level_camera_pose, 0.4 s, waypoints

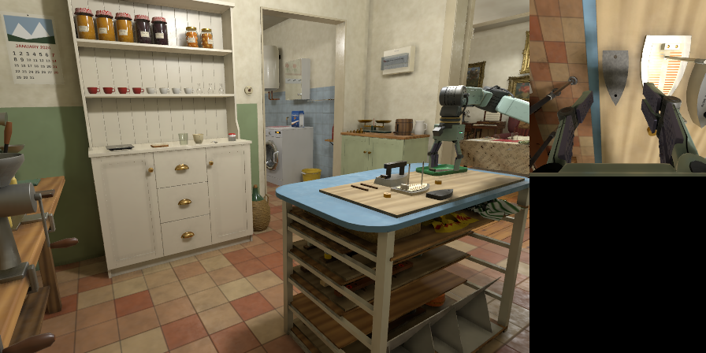R 659 218 1104, -1 100 1, -52 -1 85, 72. Base. Camera 1129, -1 22 98, 100 3 0
R665555526499600501448499585072 B500500500

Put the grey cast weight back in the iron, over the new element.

R666580525500600500448500585072
